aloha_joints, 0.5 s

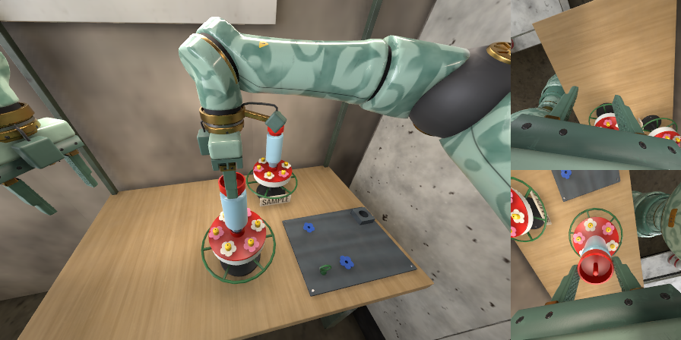R joints 120 3 -90 85 -106 114 -53, 423 49 306, 0 -1 -100, -99 -14 0, 56. L joints 129 72 -95 119 -120 134 -109, 379 340 317, 1 0 -100, 95 -32 1, 60. Torso joints 320. Base. Head 0 38. Camera 160 0 541, 79 0 -61, 0 -100 0
[2.248, 1.254, -1.663, 2.069, -2.092, 2.346, -1.906, 0.54, 2.093, 0.059, -1.577, 1.492, -1.843, 1.986, -0.920, 0.51, 0.320, 0.000, 0.000, 0.000, 0.000, 0.661]

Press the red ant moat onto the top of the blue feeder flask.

[2.246, 1.253, -1.663, 2.069, -2.092, 2.344, -1.904, 0.54, 2.099, 0.063, -1.576, 1.491, -1.839, 1.991, -0.926, 0.62, 0.320, 0.000, 0.000, 0.000, -0.003, 0.661]
